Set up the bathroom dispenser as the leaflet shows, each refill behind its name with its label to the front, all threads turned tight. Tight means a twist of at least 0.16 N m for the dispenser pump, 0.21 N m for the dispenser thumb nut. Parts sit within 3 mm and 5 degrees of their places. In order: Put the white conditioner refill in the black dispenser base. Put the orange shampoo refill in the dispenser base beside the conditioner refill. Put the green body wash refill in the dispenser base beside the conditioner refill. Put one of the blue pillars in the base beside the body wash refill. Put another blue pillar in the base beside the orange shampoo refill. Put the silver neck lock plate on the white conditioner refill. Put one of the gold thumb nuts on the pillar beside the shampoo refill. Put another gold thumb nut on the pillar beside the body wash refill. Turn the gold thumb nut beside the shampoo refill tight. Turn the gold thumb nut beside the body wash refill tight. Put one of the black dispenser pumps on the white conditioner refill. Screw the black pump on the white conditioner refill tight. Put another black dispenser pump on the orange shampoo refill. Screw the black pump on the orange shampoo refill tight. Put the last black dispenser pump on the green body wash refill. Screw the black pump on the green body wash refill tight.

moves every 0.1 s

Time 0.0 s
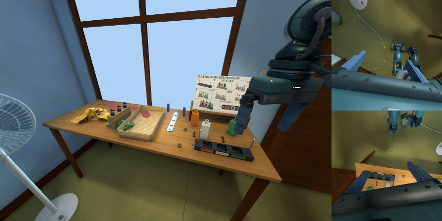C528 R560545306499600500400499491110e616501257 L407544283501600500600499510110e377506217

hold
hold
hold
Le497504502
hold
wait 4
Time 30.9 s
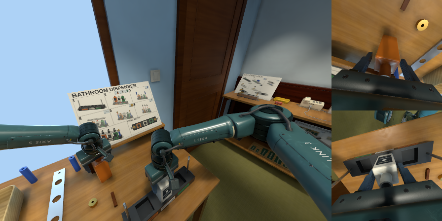C528 R498616313500600500419500441063e571544314 L424617337481596518433500426078e386532278

L500500500499500500460
L500500500499500500460
L500500500500500500460
L500499500501500500460
L500499500500500500460
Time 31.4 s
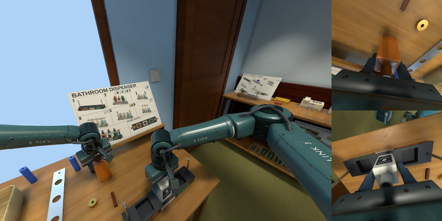C528 R498616313500600500419500441063e571544314 L424617337481596518433500426052e386532278

L500500500500500500490
L500500500500500500490
L500500500500500500490
hold
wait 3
R500487500
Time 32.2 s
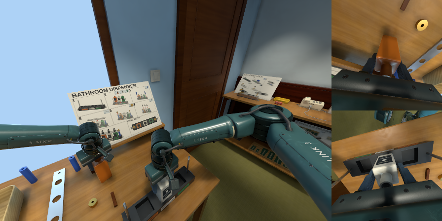C528 R498616313500600500419500441063e571544314 L424617337480596518433500426052e386532278

R500474500500501500515
R499472503500506500500
R499478508500512500500
R498485512500516500500
R498491514500518500500 L500497500
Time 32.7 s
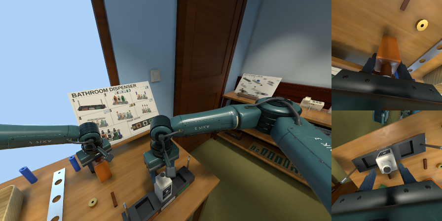C528 R497604316500600500411500454065e571539314 L424617337480596518433500426052e386532278

R497495515500518500500 L500486500
R497495515500518500500e496494500 L501473500
R497495514500519500500 L503470499501506500500
R497496515501519500500 L506474497501512500500
R497497515501519500500 L509484496500516500500
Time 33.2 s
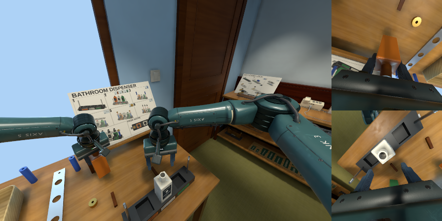C528 R496602324500600500401500487078e569537314 L425607336482596520427500432052e384528275

R498497516500518500500 L511491495500519500500
R498497516500518500500 L512495494500520500500
R497496515500519500500 L513496494500519500500
R497496515500519500500 L513497494500519500500
R497496515501518501500 L513497494501520500500
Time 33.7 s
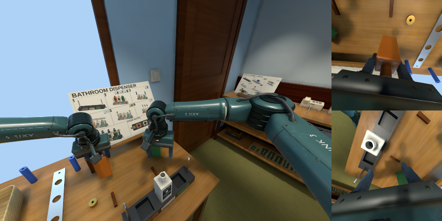C528 R494600332501600499402501521078e566536314 L432604333490597524408500462052e383528272

R497497515501518501500 L513498493501520500500
R497496515500519500500 L513498493500519500500
R497497515500519500500 L512498493500519500500
R497497516500519500500 L512497493500520500500
R498496515501518500500 L513497493500520500500e499498498
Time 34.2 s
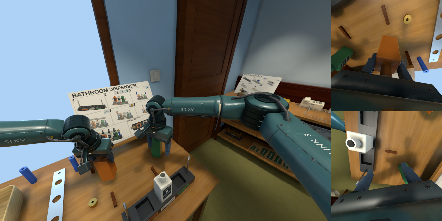C528 R493598341500600500416500554078e563536315 L438603329499596526400500498052e381529270

R498496515501518500500 L513497493500519500500e500498499
R498496516501519500500 L513498493500519500500e500499499
R497497516500519500500 L513498493501520500500e500500499
R496496515500518501500 L513497493501520500500
R497496515500518501500 L513497492500519500500
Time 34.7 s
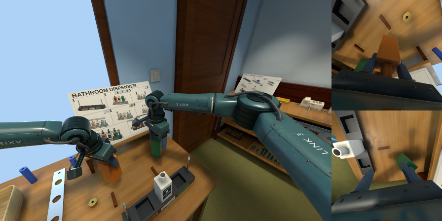C528 R492596349500600500439500579078e558536315 L445602326509596525406500534052e381529270

R497496515501519500500 L512498492500519500500
R497497515501519500500 L512498492500519500500
R497497515500519500500 L512498492500520500500
R498496516500519500500 L513497492500520500500
R497496516500518500500 L513497492500519500500
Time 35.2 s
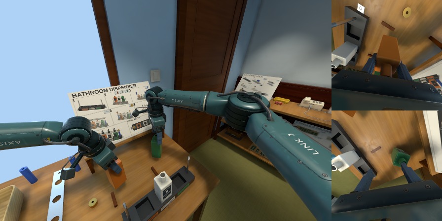C528 R490595357500600499470501595078e552536315 L452602321517597520424500565052e381530270

R497497515501518500500 L512497492500519500500e503498503
R497498515501518500500 L512498492501520500500e503498503
R497498515501519500500 L512498492501520500500e504499504
R497499516500519500500 L512498492500519500500
R497501515500517500500 L512497492500519500500
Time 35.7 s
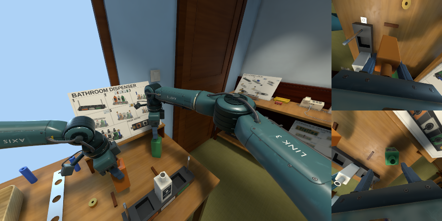C528 R489593366500600500504500600078e543537314 L458601317523597513452500588052e382529272

R498507510501512500500 L512497492500519499500
R500512504501506500500 L512498492500520499500
R501509501 L512498492500520500500
L512498492500519500500
L511497491500519500500
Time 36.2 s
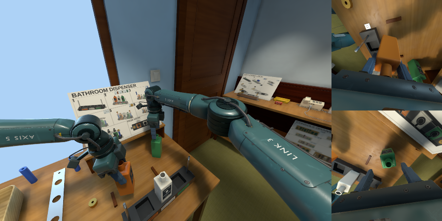C528 R489597368500600500516500599078e540539313 L465600313526596503486500599052e385530276

L511497491500519500500
R500500500 L511497492501520500500e508498508
L511498492500520500500e509497509
L511498492500519500500
L511498492500519500500
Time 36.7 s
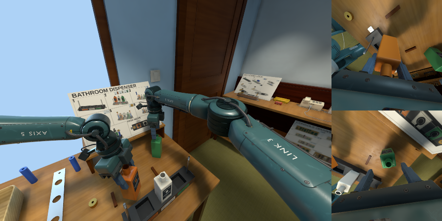C528 R489597368500600500515500599078e540539314 L470600308526596494523500597052e389530280

L511498492501519500500
L511498492501519500500
L511498491500520500500
L511498492500520500500
L511499492500519500500
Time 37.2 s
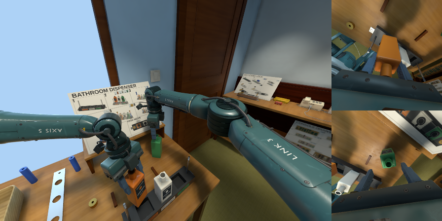C528 R489597368500600500515500599078e540539314 L476599304522596485556500583052e394532286

L510499492500519500500
L510501492500519500500
L509503493500518500500e513499509
L506507496500513500500
L502511498500507500500
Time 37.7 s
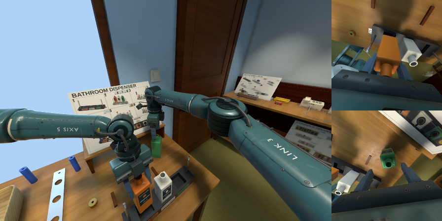C528 R489597368500600500515500599078e540539314 L481601300516596479579500561052e401532290

L500509499
hold
hold
hold
L500500500
L500502500
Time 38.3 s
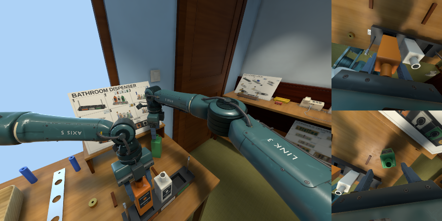C528 R489597368500600500515500599078e540539314 L481603300516596479581500559052e401534291

L501504499
L501505499
L501505499
L500505499
L500505499
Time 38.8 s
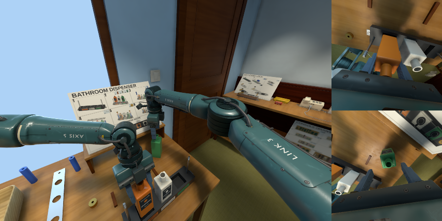C528 R489597368500600500515500599078e540539314 L481606299516596479581500559052e401535292

L501505499
L501505499
L500504500
L500504500
L500505500
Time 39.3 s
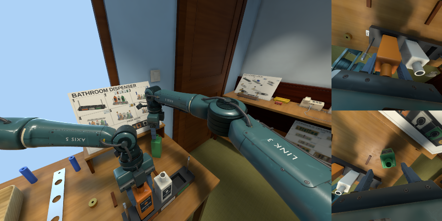C528 R489597368500600500515500599078e540539314 L482609299516596479581500559052e402537292

L500505500
L500504501
L500504500
L500505500
L500505500
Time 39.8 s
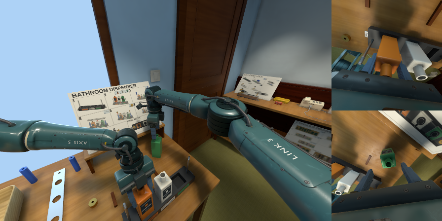C528 R489597368500600500515500599078e540539314 L482612299516596479581500559052e402539293

L500505500
L500504500
L500504500
L500505500
L500505500
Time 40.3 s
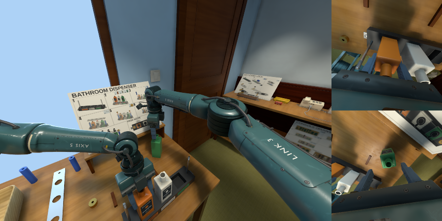C528 R489597368500600500515500599078e540539314 L482615299516596479581500559052e402540293

L500504500
hold
L500499500
hold
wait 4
L500499500500500500511
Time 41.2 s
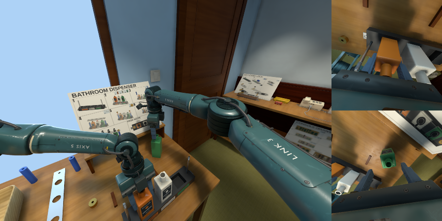C528 R489597368500600500515500599078e540539314 L482616299516596479581500559052e403541293

L500500500
hold
hold
hold
hold
R499509503500501500500
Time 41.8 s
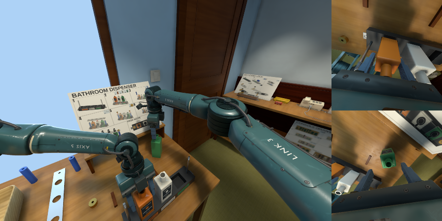C528 R489597368500600500515500599078e540539314 L482616299516596479581500559063e403541293

R498519505500502500500
R498527504500502500500
R499530502
R500532501
R500531501
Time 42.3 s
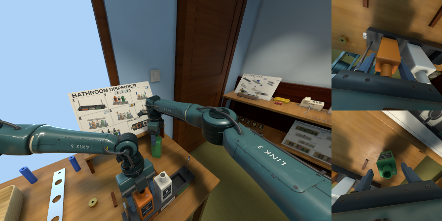C528 R488611370501600500518500598078e537547313 L482616299516596479581500559063e403541293

R500523501
R499514500500500501500
hold
hold
R501500500
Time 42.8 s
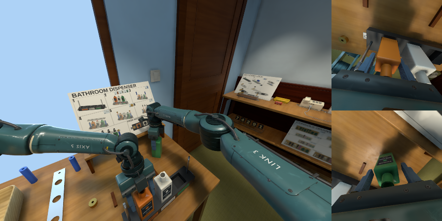C528 R488618370500600500518500598078e536551313 L482616299516596479581500559063e403541293

R501500500500500500460
R500500500500500500460
R499500500500500500460
R499500500500500500460
R500500500500500500460
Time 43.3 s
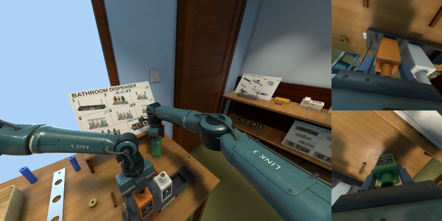C528 R488618370500600500518500598052e536551313 L482616299516596479581500559063e403541293

R501500500500500500460
R501500500500500500490
R500500500500500500490
R500500500500500499490
hold
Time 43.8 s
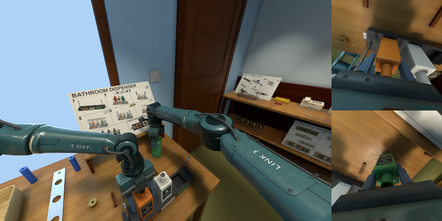C528 R488618370500600500518500598052e536551313 L482616299516596479581500559063e403541293

R500500500500500500500
hold
hold
hold
R500486500 L500486500
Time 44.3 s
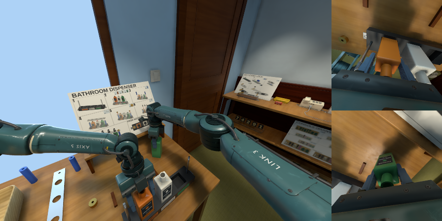C528 R488617370500600500518500598052e536551313 L482616299515596478581500559063e403541293

R501473499500499500500 L499472501501500500487
R502468497500495500500 L492461503503501500500
R503474493500489500500 L483457507504503501500
R505483491500484500500 L470463514505504502500
R507491489500482500500 L460473519506505502500e476486477
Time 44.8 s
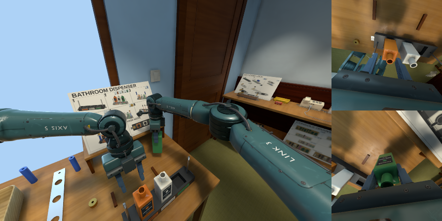C528 R490605367500600500500500600052e542544314 L472596304513598485583497556050e396532287

R508496488500482500500 L454482522506505502500
R508497488500481500500 L451487523506504503500
R508497488500481499500 L451489523506504503500
R507497488500481499500 L451489523507505503500
R507497487499481500500 L450490523507505503500
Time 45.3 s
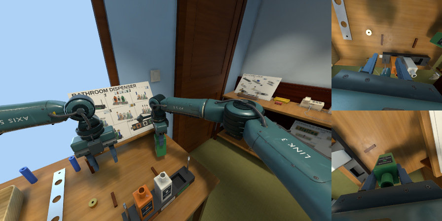C528 R494604360500600501465500594052e553541315 L447589316509600495588495548050e383531274

R508498487499481500500 L450490523506504503500e485501479
R508498487500481500500 L450490523506504503500e488499481
R508498487500481500500 L451490523506505504500e490501484
R508497488499481500500 L451492523506505504500e491501485
R508498488499481499500 L450494524507504503500
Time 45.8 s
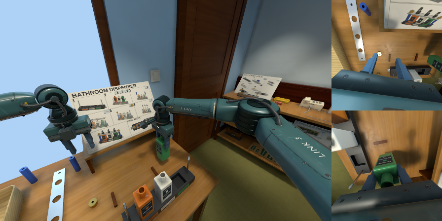C528 R498603354500600500435500576052e561540315 L420584329503600505592495539050e376532264

R507497487500482500500 L450497524507504503500
R507497487500482500500 L450502523506504504500
R508497488500481500500 L451508523506504504500
R508498488500481500500 L452514523506505504500
R508498487500481500500 L456524521506505504500
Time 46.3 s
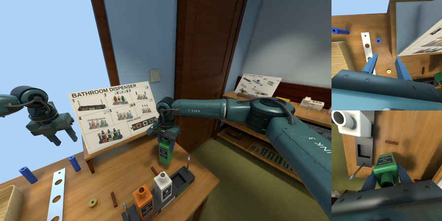C528 R502603347500600500413499549052e569539314 L394588342499599516595496531050e373536260

R507498487499481499500 L463533518506504505500
R508498488499481499500 L474543514506504505500
R507498487500481500500 L484547509506504504500e498513499
R508498487500481500500 L492540504505503503500
R508497487500481500500 L498527501
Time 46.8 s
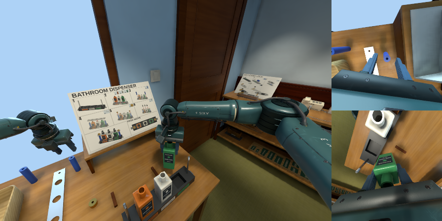C528 R506602340500600500401500515052e575539313 L384609347494597525597500524050e372542260

R508497488500482500500e510496497 L501514500
R508498488500482500500e509496497
R508498487500481499500e509497497
R508498487500481499500e509499497
R507498488500481500500e509500497
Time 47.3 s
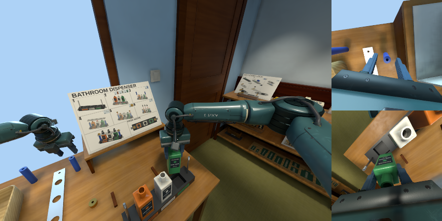C528 R510601334500600500402500480052e580537311 L384611347494597525597500524050e372543260

R507498488499481500500e509501497
R508499487499481500500e511499496
R508500487500481500500
R508501488500482500500 L500500500
R507502489500483500500
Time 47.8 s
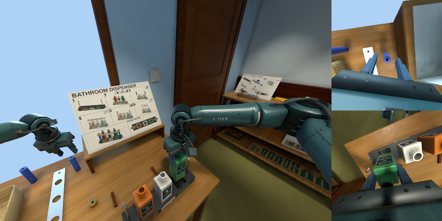C528 R514601327500600500415500448052e586538309 L384611347494597525597500524050e372543260

R504508492500488500500
R501511496500494500500
R500508500
R500502500
hold
hold
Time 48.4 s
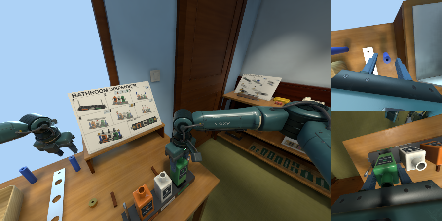C528 R514605326500600500419500441052e587540309 L384611347494597525597500524050e372543260

R500499500
R501501500
R502504500
R502505499500499500500
R501504499
R501504500
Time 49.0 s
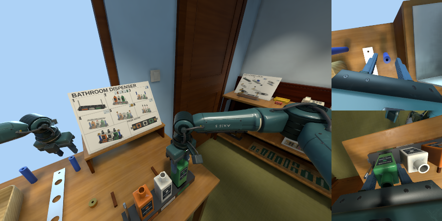C528 R515607325500600500420500440052e588541309 L384611347494597525597500524050e372543260

R501504500
R500505500
R500505500
R500505500
R500504500
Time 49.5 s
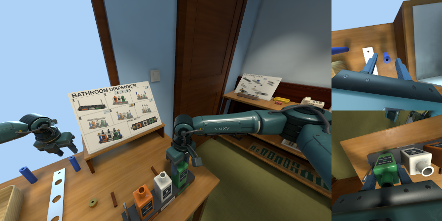C528 R515610325500600500420500440052e588543309 L384611347494597525597500524050e372543260

R500504500
R500504500
R500505500
R499505500
R499504500
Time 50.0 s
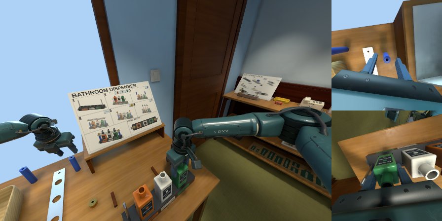C528 R515613325500600500420500440052e587544309 L384611347494597525597500524050e372543260

R500504500
R500504500
R500504500
R500502500
hold
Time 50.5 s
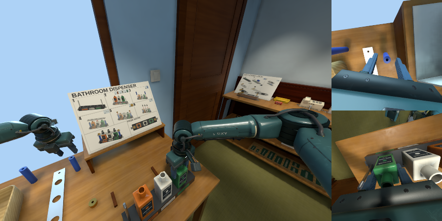C528 R515616325500600500420500440052e587545309 L384611347494597525597500524050e372543260

R500500499
hold
R500501500500500500511
hold
hold
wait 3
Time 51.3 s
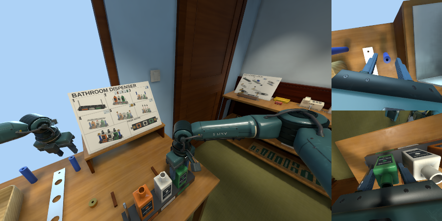C528 R515616326500600500420500440063e587545309 L384611347494597525597500524050e372543260

L502508499
L504517497
L503524497
L501526499
L500521500
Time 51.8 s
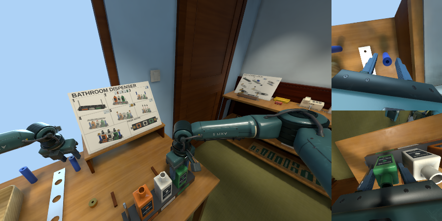C528 R515616325500600500420500440063e587545309 L385621346494597525597500524050e373546261

L500512500
L500505500
hold
hold
L501500500499500500460
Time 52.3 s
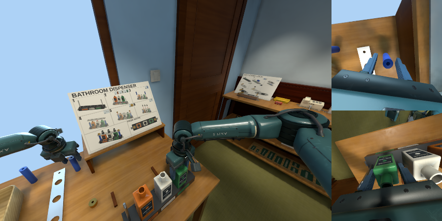C528 R515616326500600500420500440063e587545309 L385623346494597525597500524049e373547262

L501500500499500500460
L500499500500500500460
L499499500500500500464
hold
L500500500
hold
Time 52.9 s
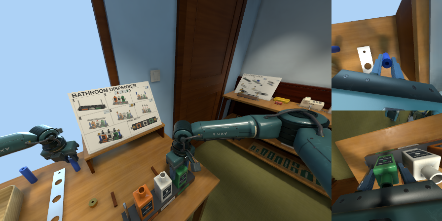C528 R515616325500600500420500440063e587545309 L385623346494597525597500524023e373547262

hold
R500488499 L500487500
R501474500500501500500 L501472500
R504461502500504500500 L504457498500502500500e497483491
R510457504500508500500 L508451495500505500500
